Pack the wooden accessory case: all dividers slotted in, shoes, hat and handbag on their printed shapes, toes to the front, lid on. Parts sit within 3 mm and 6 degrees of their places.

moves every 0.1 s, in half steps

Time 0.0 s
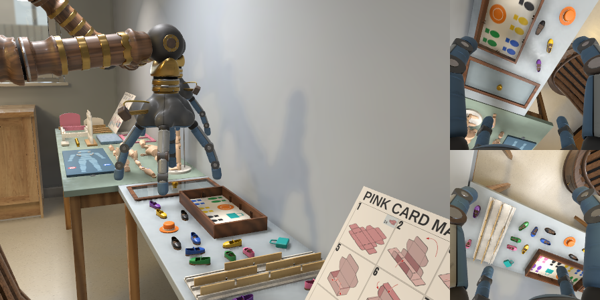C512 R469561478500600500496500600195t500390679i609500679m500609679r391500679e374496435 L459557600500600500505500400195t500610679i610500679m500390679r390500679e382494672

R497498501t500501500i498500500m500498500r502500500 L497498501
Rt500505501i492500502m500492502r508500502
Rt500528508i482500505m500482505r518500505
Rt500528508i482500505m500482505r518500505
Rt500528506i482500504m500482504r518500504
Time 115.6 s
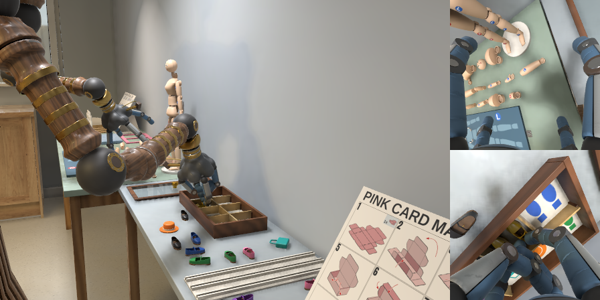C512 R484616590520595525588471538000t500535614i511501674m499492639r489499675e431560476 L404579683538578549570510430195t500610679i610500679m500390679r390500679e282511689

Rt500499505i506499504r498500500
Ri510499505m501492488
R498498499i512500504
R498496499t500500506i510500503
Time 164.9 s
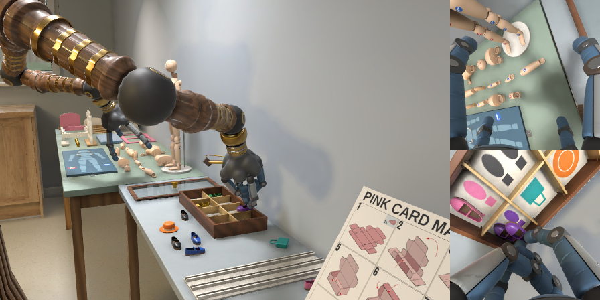C512 R519605557521594526590471533000t500535614i511500676m499492639r489500675e464515446 L404579683538578549570510430195t500610679i610500679m500390679r390500679e282511689

R497510501
R496520502
R496524502
R497526501
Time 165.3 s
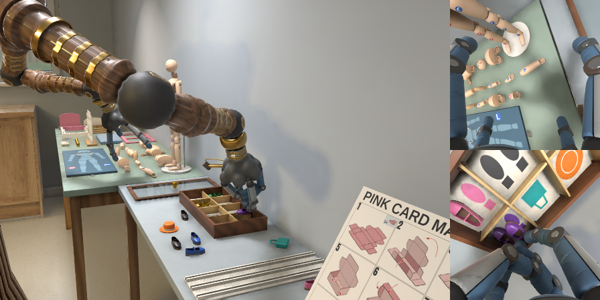C512 R519609558521594525590471533000t500535615i511500676m499492639r489500675e464518447 L404579683538578549570510430195t500610679i610500679m500390679r390500679e282511689

R497526501
R497524501501500498500e498508511
R498516499
R498508499
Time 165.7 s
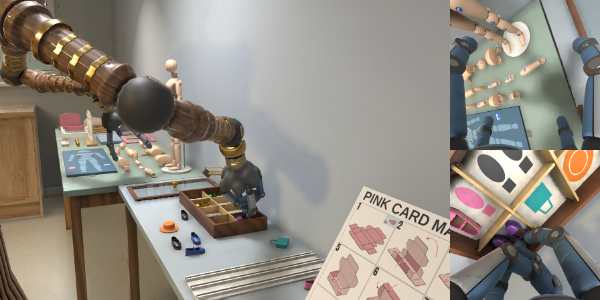C512 R519614558521594526590471533000t500535615i511500676m499492639r489500675e463520449 L404579683538578550570510430195t500610679i610500679m500390679r390500679e282511689

R498504499
R498502499
R498502499
R497502501
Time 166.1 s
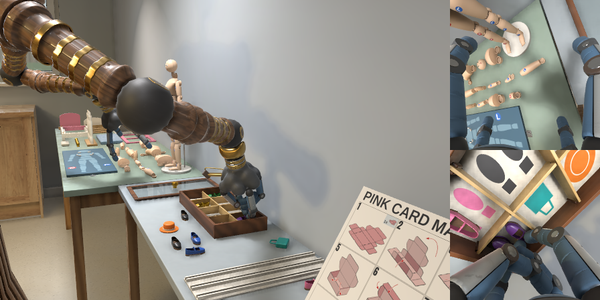C512 R519615559521594526590471533000t500535615i512500676m499492639r489500675e462520449 L404579683538578550570510430195t500610679i610500679m500390679r390500679e282511689

hold
R497504501
hold
Rt500499506
Rt500500507
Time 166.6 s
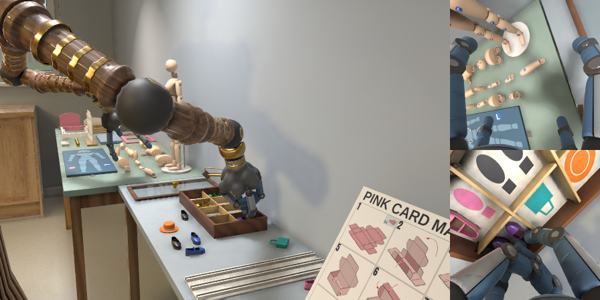C512 R519615559521594526590470533000t500535614i512500676m499492639r489500675e462520449 L404579683538578550570510430195t500610679i610500679m500390679r390500679e282511689

hold
Ri504500500r497500500
Ri507500500r493500500
Rt500499505m501492488r493500500
Ri509500502r492500501
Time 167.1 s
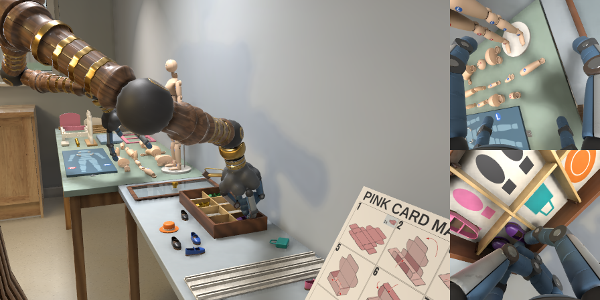C512 R519616559521594526590471533000t500535615i512500673m499492639r486500674e462521449 L404579683538578549570510430195t500610679i610500679m500390679r390500679e282511689

Ri511499505r496500501
Rt500499506i511499506r498499503
Rt500500507i508498505r504499501
Ri505497504r507499499
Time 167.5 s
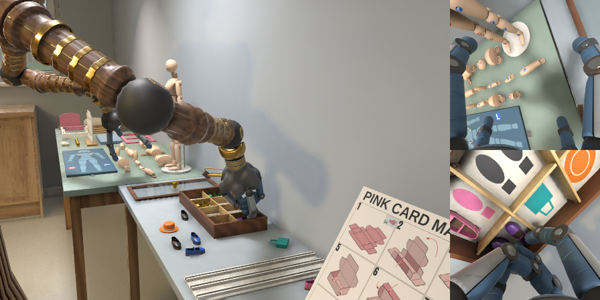C512 R519616559521594526590470533000t500535614i513500673m499492639r485500676e462521449 L404579683538578550570510430195t500610679i610500679m500390679r390500679e282511689

Ri503497503r507499499
Ri501497503r502500500
Ri500497503r498501501
Rt500499506
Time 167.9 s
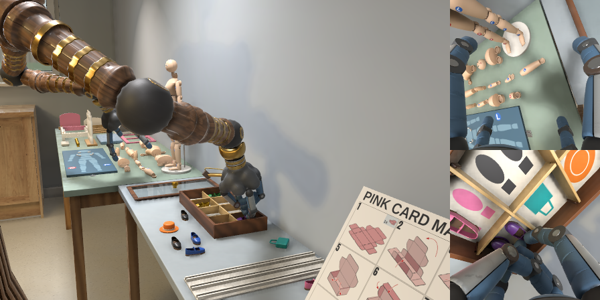C512 R519616559521594526590471533000t500535615i511499674m499492639r490500675e462521449 L404579683538578550570510430195t500610679i610500679m500390679r390500679e282511689

Rt500499505i505498504r497500500
Ri509499505r498500500
Rt500499506i512499505
R498500499t500500507i511500503
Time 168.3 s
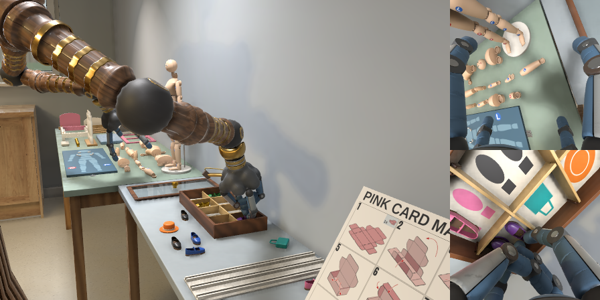C512 R519616559521594526590470533000t500534614i511499675m499492639r487500675e462521449 L404579683538578550570510430195t500610679i610500679m500390679r390500679e282511689

R496494500i509500502
R494482499498498499500i510501502
R493472496498496499500i509501503
R489466487496488500500i505501502
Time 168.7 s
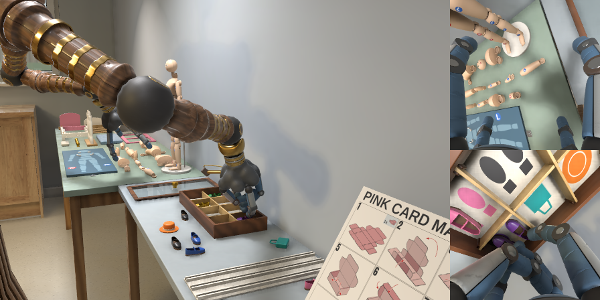C512 R518612558521594525589470535000t500535615i520500677m499492639r487500675e463519448 L404579683538578550570510430195t500610679i610500679m500390679r390500679e282511689

R485464479491474499500t500499506i495500501r501500502
R478472470485458498500t500499505i493500499r502500501e524446487
R475484464481444496500i493500500r503500501e526438488
R473492460480432498500t500500506i493500499r501500501e522440490
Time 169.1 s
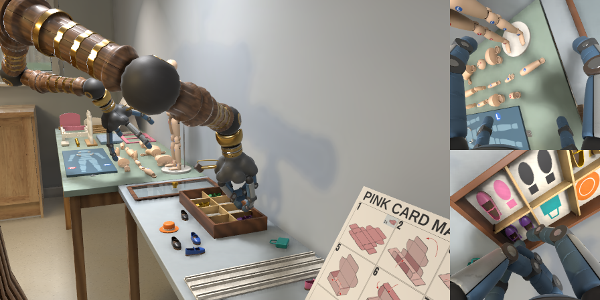C512 R514607554517596522577473557000t500534614i517500678m499492639r487500677e467508444 L404579683538578549571510430195t500610679i610500679m500390679r390500679e282511689

R470494456479426499500t500500507i495500500r500500502e523440497
R469496455479424499500i498500501e520444498
R467498457482422503500e518450501
R467498457484422504500e515454502
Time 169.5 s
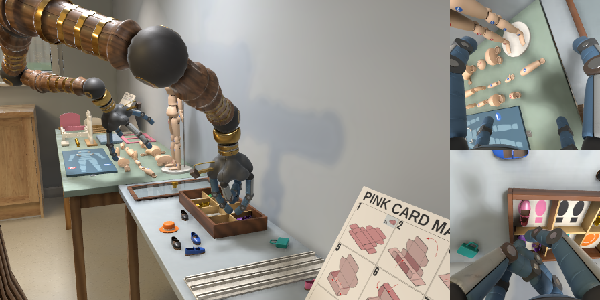C512 R507606543507599514526485595000t500535614i513500679m499492639r488500679e471496442 L404579683538578550570510430195t500610679i610500679m500390679r390500679e282511689

R470498456485424505500e514456504
R469498455487424506500t500499505
R467496457489422510500
R467496457491422511500
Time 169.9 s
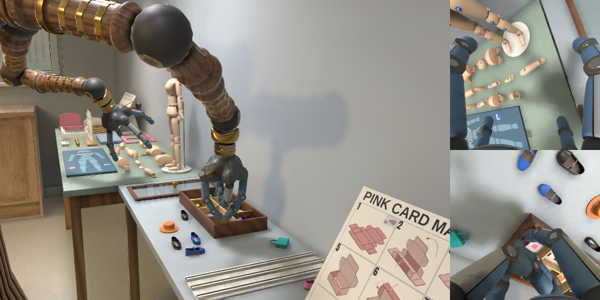C512 R499606533497600505468494594000t500534614i513500679m499492639r488500679e473488441 L404579683538578550570510430195t500610679i610500679m500390679r390500679e282511689

R469498458494422510500t500500506e507474504
R470500456494422513500t500500507e508476507
R469498458496422514500e506482506
R469498458500424516500e501490498
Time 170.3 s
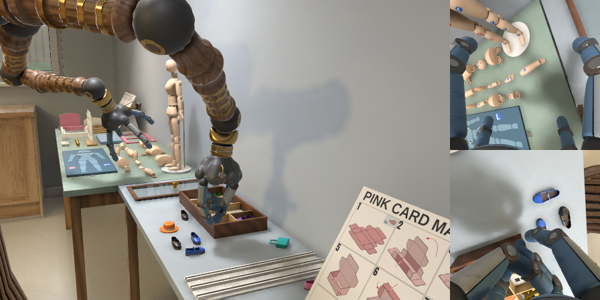C512 R493606525488599498425493566000t500535614i513500679m500492639r488500679e474482441 L404579683538578550570510430195t500610679i610500679m500390679r390500679e282511689

R470496456501424517500e501490498
R469498455502424520500e502492501
R467500457504424521500t500499506e499496497
R471500459506428520500t500499505e500500500
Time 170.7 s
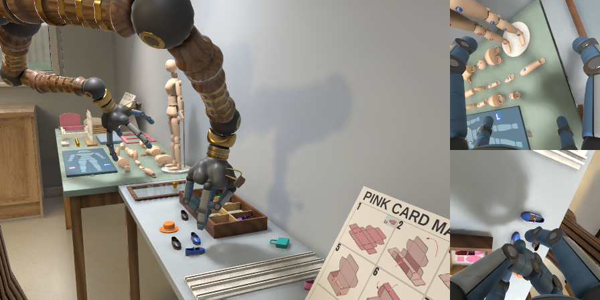C512 R485605514477597489403478506000t500535615i513500679m500492639r488500679e473480440 L404579683538578550570510430195t500610679i610500679m500390679r390500679e282511689

R472504462506436520500e498504496
R475508468506450518500t500500506e498508499
R479512476506464513500t500500507e498508499
R488512486503480507500
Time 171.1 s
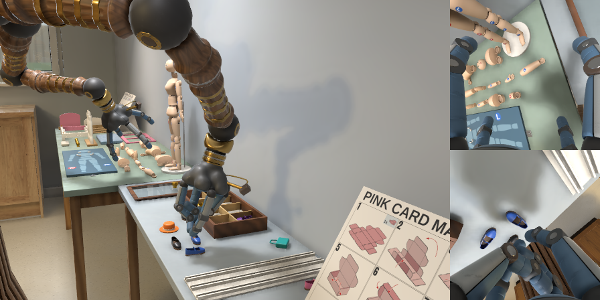C512 R480607508471594483412467467000t500535614i513500679m500492639r488500679e473481438 L404579683538578550570510430195t500610679i610500679m500390679r390500679e282511689

R492510493501492503500
hold
hold
R498500499t500499506
Rt500499505
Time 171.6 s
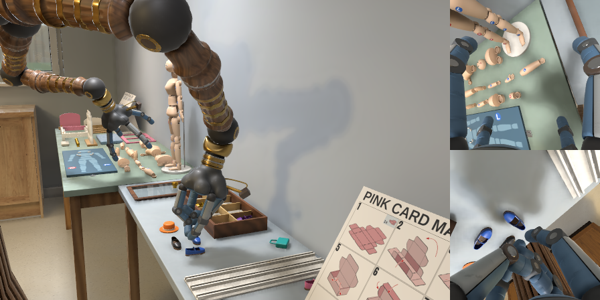C512 R479609507470594483413466464000t500535615i513500679m500492639r488500679e472482439 L404579683538578550570510430195t500610679i610500679m500390679r390500679e282511689

hold
Rt500500506i502500500r497500500
Rt500500507i507500501r493500501
Ri507500501r493500501
Ri505500500r495500500
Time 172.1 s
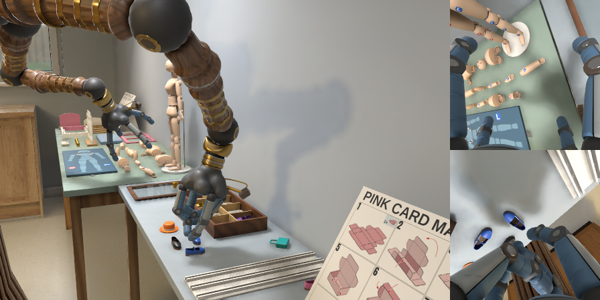C512 R479609507470594483413466464000t500535614i518500679m500492639r482500679e472482439 L404579683538578550570510430195t500610679i610500679m500390679r390500679e282511689

hold
hold
Rt500499506
Rt500499505
hold
Rt500500506
Rt500500507
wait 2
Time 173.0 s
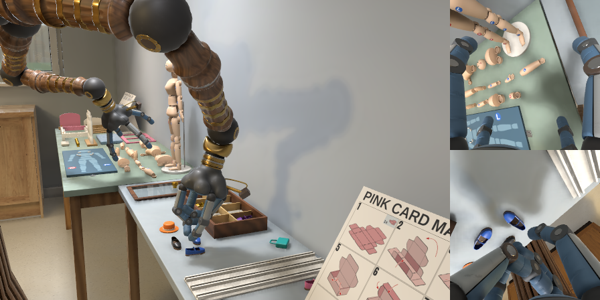C512 R479609507470594483413466464000t500535614i519500679m500492639r481500679e472482439 L404579683538578550570510430195t500610679i610500679m500390679r390500679e282511689

R501506498
R503516499500502500500
R504526500t500499506
R504530500500502500500t500499505
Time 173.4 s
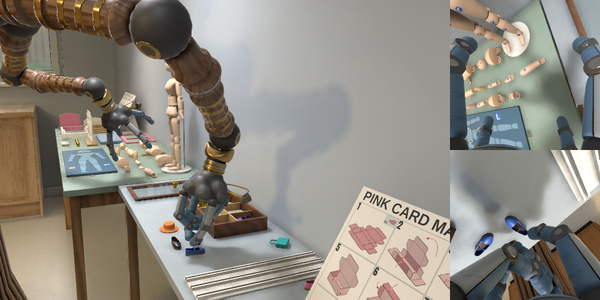C512 R480613507470594483413465465000t500535614i519500679m500492639r481500679e472485440 L404579683538578550570510430195t500610679i610500679m500390679r390500679e282511689

R501526498
R495520497t500500506
R495512497t500500507
R495508497
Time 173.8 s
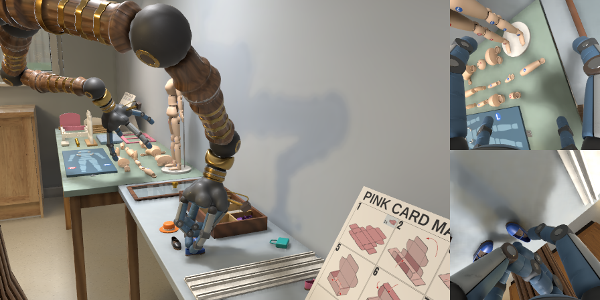C512 R479617507469594483413465465000t500535614i519500679m500492639r481500679e472488440 L404579683538578550570510430195t500610679i610500679m500390679r390500679e282511689

hold
R498502499
R498500499
Rt500499506
Rt500499505i493500499r507500499
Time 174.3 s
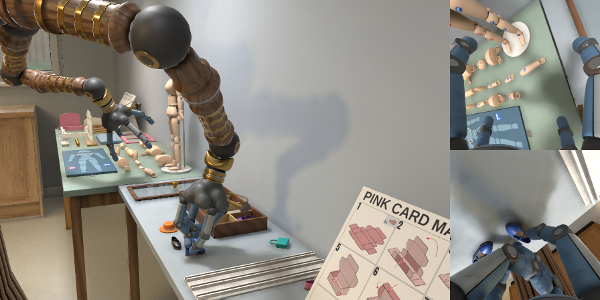C512 R479618507470594483413465465000t500535615i519500679m500492639r481500679e472489440 L404579683538578550570510430195t500610679i610500679m500390679r390500679e282511689

Ri484500491r516500491
Rt500500506i484500491
Rt500500507i485499490r515500490
Ri485499490r515499490
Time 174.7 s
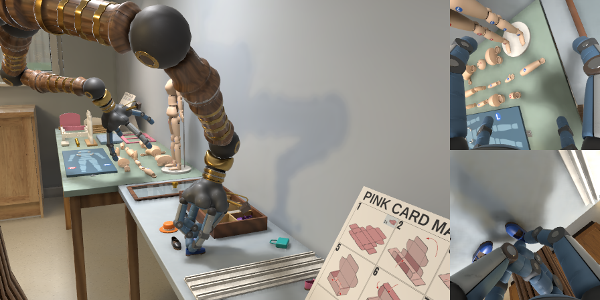C512 R479618507470594483413465465000t500535614i511500675m500492639r489500675e472489440 L404579683538578550570510430195t500610679i610500679m500390679r390500679e282511689

hold
hold
Rr515500490
Rt500499506
Rt500499505
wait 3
